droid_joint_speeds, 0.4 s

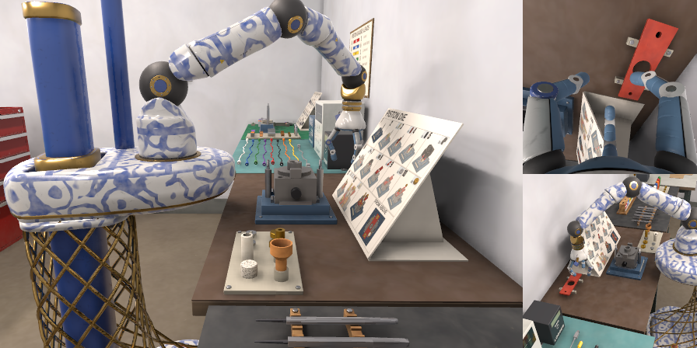R joints 7 57 36 74 -33 61 63, 610 132 104, -2 1 -100, 87 -50 -3, 67, tips 0 -42 147, 36 21 147, -36 21 146. Torso joints 571. Base. Camera 79 -943 337, 22 95 -24, 97 -23 -1

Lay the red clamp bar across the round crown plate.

[-0.24, 0.62, 0.01, -1.06, -0.10, 0.36, -0.84, 0.53, 0.000, 0.000, 0.000, 0.000, 0.000, 0.000, 0.000, 0.000, 0.000, 0.000, 0.000, 0.000, 0.000]
